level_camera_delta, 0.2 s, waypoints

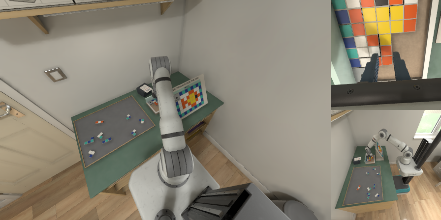R -74 768 728, 0 100 -1, 60 0 -80, 25. Base. Head -36 51. Camera 827, 0 78 63, 100 0 0

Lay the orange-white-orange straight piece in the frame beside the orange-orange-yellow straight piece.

R457475482500491500500 B500500500
